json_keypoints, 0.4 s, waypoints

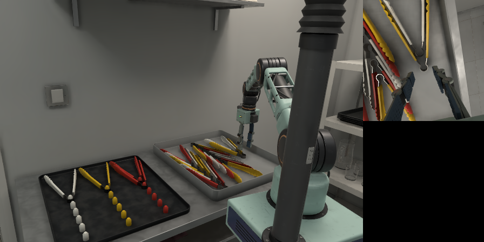R 636 -262 78, 1 0 -100, 19 -98 0, 50. Base. Camera -447 525 614, 88 -36 -31, -37 -93 3
{"arm": {"points": [635.7, -261.7, 197.7, 629.6, -227.6, 77.6, 643.2, -296.0, 77.7]}, "base": [0.0, 0.0, 0.000]}

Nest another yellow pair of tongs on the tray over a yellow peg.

{"arm": {"points": [636.7, -262.6, 150.0, 630.8, -228.4, 29.9, 643.8, -297.0, 30.1]}, "base": [-0.1, 0.0, 0.000]}
